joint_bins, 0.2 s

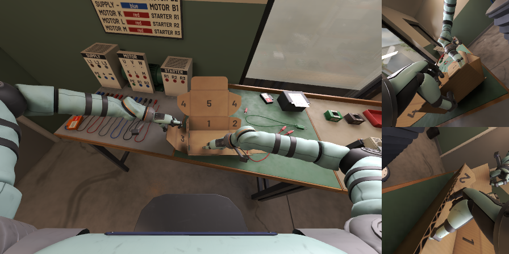R joints 43 56 -67 115 67 -42 -18, 392 -108 862, 35 1 -94, 0 100 1, 57, tips 13 -9 102, 13 86 105, 5 36 63. L joints 85 58 -108 99 -2 32 57, 430 74 962, 1 -41 -91, 0 91 -41, 25, tips 13 -13 90, 13 -65 91, 5 -37 63. Torso joints 312. Base. Head 0 50. Camera 97 2 1433, 59 0 -80, 0 -100 0

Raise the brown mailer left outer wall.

128 128 128 128 128 128 128 135 128 128 128 128 128 128 128 128 128 151 114 116 132 132 111 153 77 128 128 128 128 128 128 128 128 128 128 128 128 128 128 128
